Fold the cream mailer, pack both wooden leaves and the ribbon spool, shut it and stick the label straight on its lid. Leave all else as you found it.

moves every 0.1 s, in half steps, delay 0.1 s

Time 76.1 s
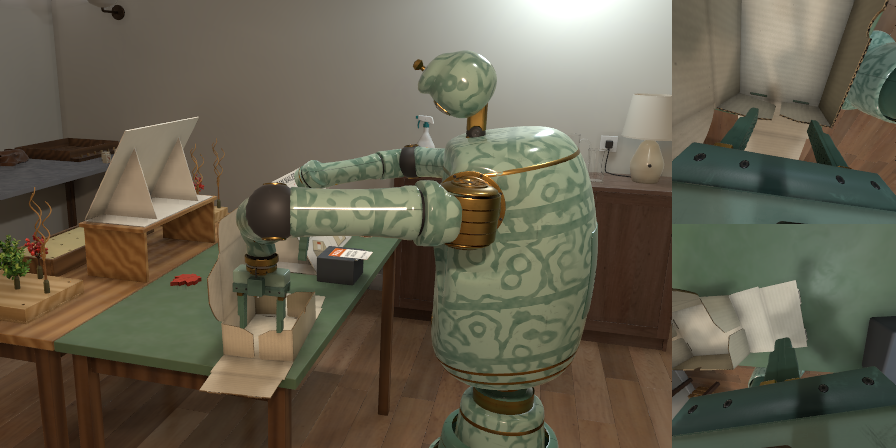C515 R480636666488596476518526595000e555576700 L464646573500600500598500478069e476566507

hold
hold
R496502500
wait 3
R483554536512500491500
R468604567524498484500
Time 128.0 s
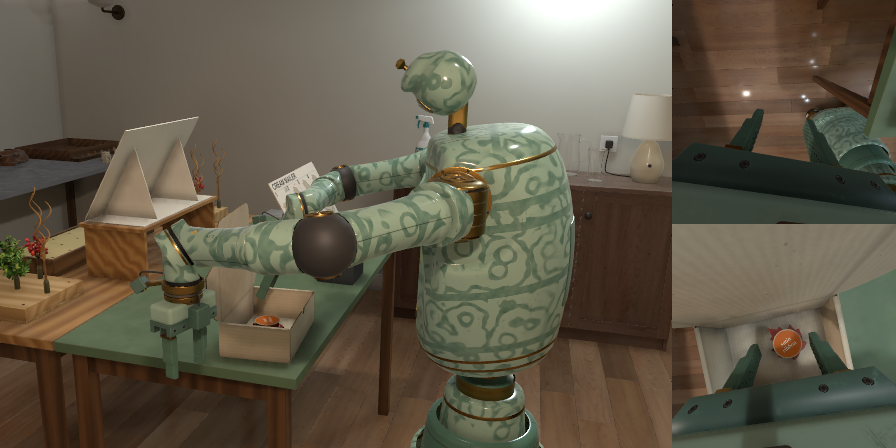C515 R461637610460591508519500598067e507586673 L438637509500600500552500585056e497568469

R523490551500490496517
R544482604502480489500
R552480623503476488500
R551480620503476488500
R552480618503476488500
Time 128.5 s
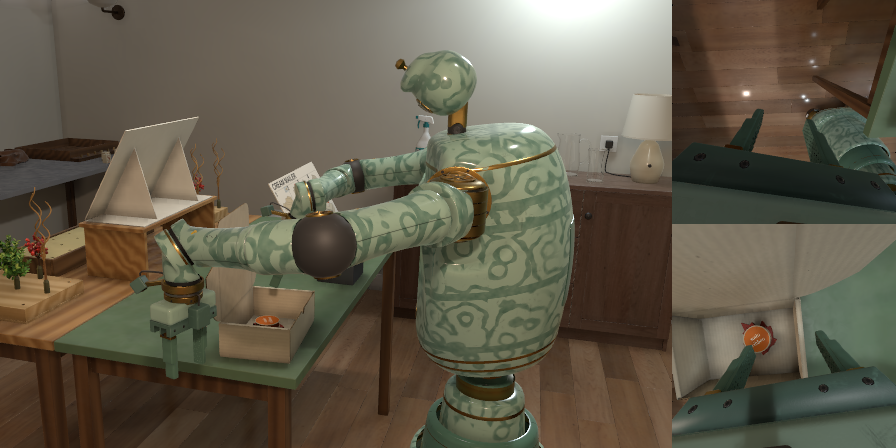C515 R469634628464593504507498600084e518584691 L438637510500600500553500585056e497568469

R554480619503476488500
R555480622503476488500
R553480621503476488500
R551482620503476488500
R553484621505476489500
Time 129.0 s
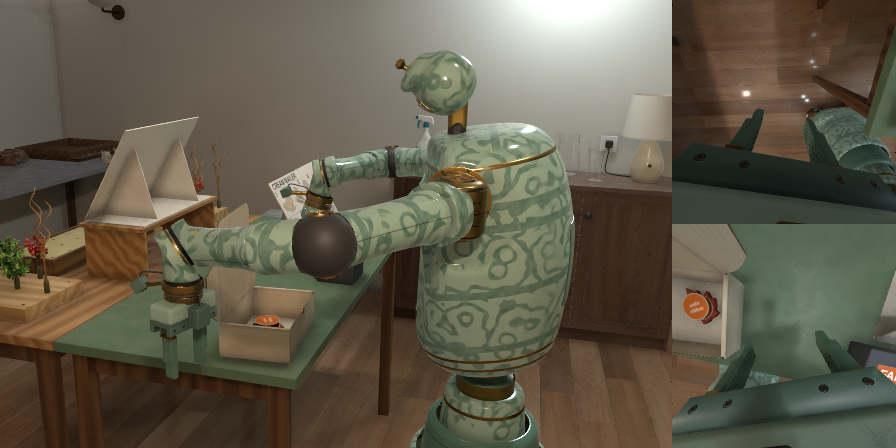C515 R483628660473596499483496599084e546578714 L438637510500600500553500585056e497568469

R553492621505476489500
R555502622504476486500
R553512621504476486500
R552518618503476488500
R554522619502476489500
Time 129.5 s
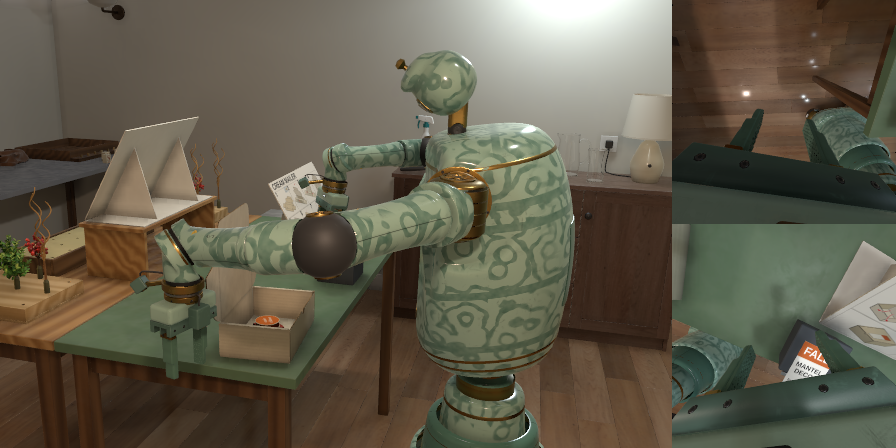C515 R498628697485599498458496591084e576571721 L438637510500600500552500585056e497568469

R554524619505476489500
R552524618505476489500
R551524617505476489500
R551526617505476489500
R552526616503478490500
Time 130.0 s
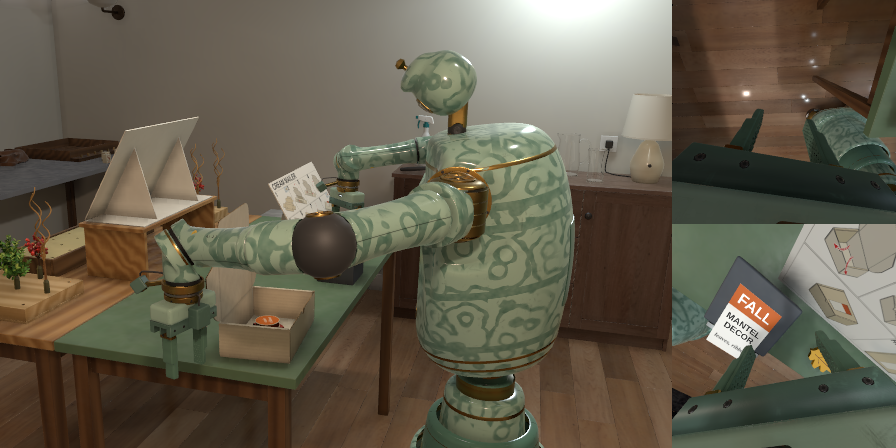C515 R510634727495600498440498580084e584569720 L438637510500600500552500585056e497568469

R551532617504486493500
R548542609502494497500
R532556566
R510562522
R499542502
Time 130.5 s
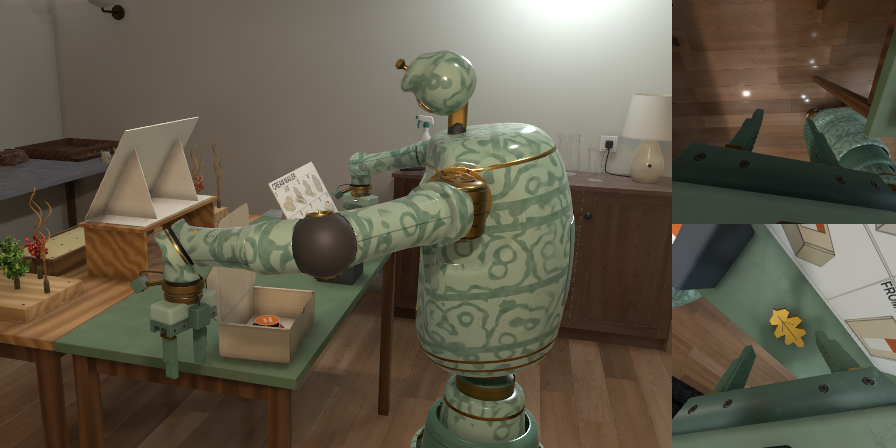C515 R522646755500600498431501572084e582571720 L438637510500600500553500585056e497568469

hold
R501500498
hold
hold
hold
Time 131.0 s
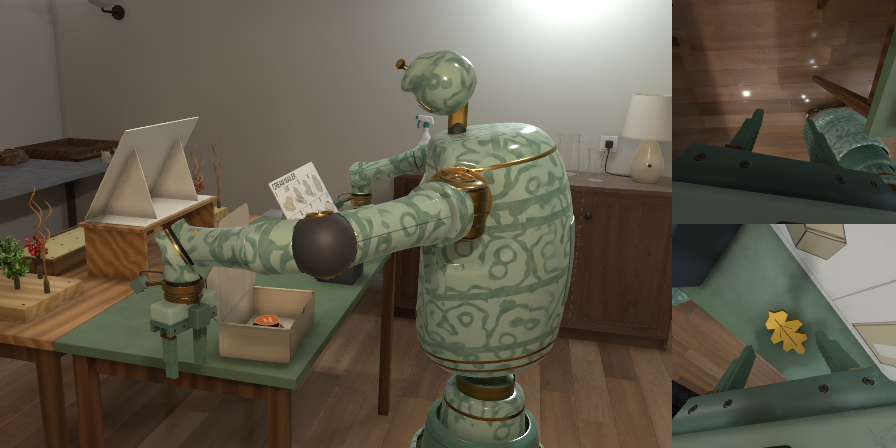C515 R522651755500600499431501573084e581572720 L438637510500600500552500585056e497568469

R497520505500498500503
R495540509
R496544507
R499538502
R501526498e488502500
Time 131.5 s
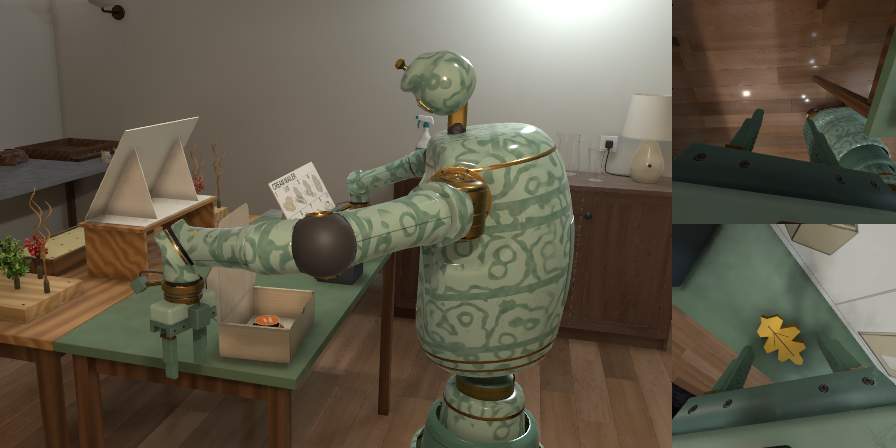C515 R521660756500600499430501572087e577577720 L438637510500600500553500585056e497568469

R502514501502502501500
hold
hold
hold
R501500498500500500460
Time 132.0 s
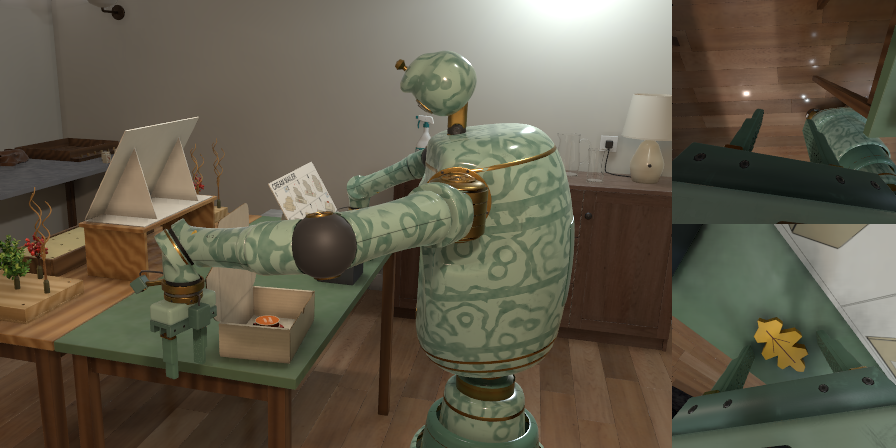C515 R521662756500600500431500573087e576576720 L438637510500600500552500585056e497568469

R500500500500500500460
R500498500500500500471
hold
hold
hold
R500496500
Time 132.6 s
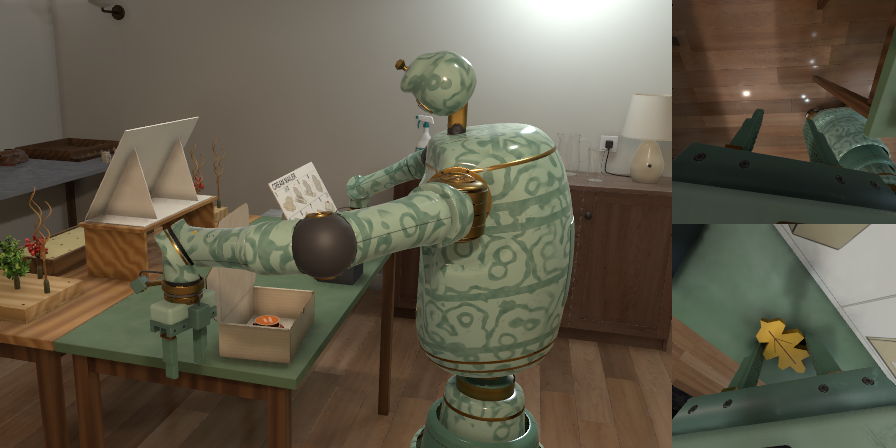C515 R521662756500600500431500573058e576576720 L438637510500600500552500585056e497568469

R500488500
R500466500
R502436501
R501412498
R500398500
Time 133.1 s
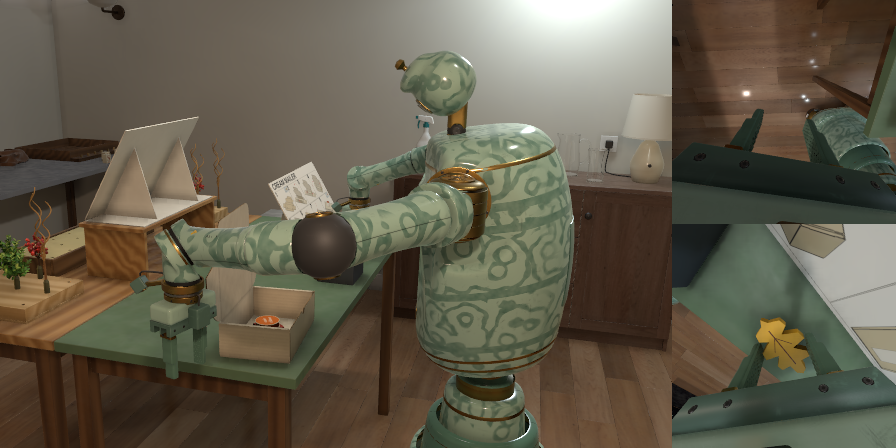C515 R521652756500600500431500573058e579574720 L438637510500600500552500585056e497568469

R500418500
R500460500
R500492500
hold
hold
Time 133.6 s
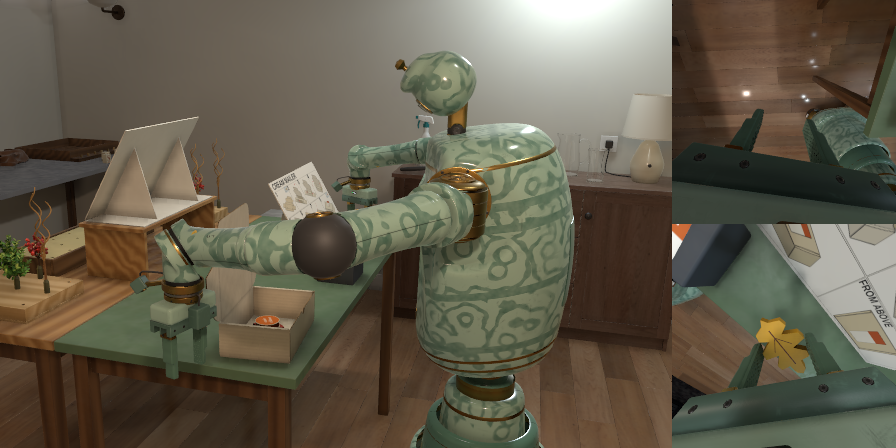C515 R521638756500600500431500572058e583570720 L438637510500600500552500585056e497568469

R484498446500514500500
R465498392500530500500
R460496373501534498500
R460496373500534500500
R460498373499534502500
